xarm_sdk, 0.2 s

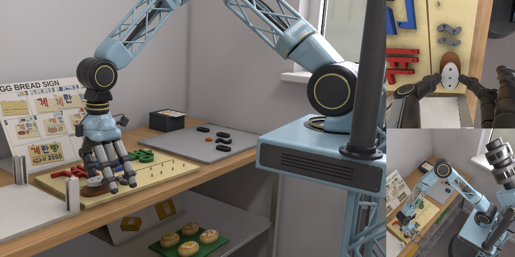R 571 377 64, 1 0 -100, -99 15 -1, 38, tips 0 -33 176, 30 108 169, 0 28 178, -30 110 169. Camera -266 1140 490, 55 -80 -25, -82 -58 3
arm.set_servo_cartesian([571.1, 377.5, 63.8, -179.6, 0.2, -98.5])
arm.set_gripper_position(211)
arm.move_thumb(0.0, -32.8, 175.6)
arm.move_index(30.3, 108.3, 169.3)
arm.move_middle(0.0, 28.4, 178.1)
arm.move_ring(-30.3, 109.9, 168.9)

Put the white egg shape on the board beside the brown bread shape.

arm.set_servo_cartesian([571.3, 377.7, 57.6, -179.6, 0.2, -98.5])
arm.set_gripper_position(130)
arm.move_thumb(0.0, -29.1, 174.9)
arm.move_index(30.3, 108.0, 169.5)
arm.move_middle(0.0, 22.6, 176.9)
arm.move_ring(-30.3, 115.5, 164.0)
